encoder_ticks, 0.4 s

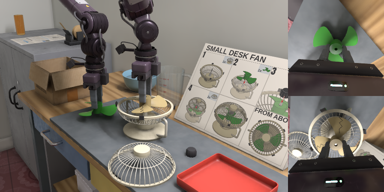R joints 101 4 -127 75 -57 19 -149, 534 -27 136, 0 0 -100, 74 67 0, 37. L joints 89 34 -121 102 -59 -7 116, 427 153 64, 0 0 -100, 64 77 0, 36. Torso joints 768. Base. Camera 141 -818 483, 41 84 -36, 90 -44 0
3201,2093,605,2903,1396,2270,353,37,3066,2438,673,3211,1374,1968,3370,36,768,0,0,2048

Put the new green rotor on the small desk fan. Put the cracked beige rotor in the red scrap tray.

3255,2123,627,2942,1362,2296,364,27,3139,2474,723,3281,1290,2016,3404,0,768,0,0,2048
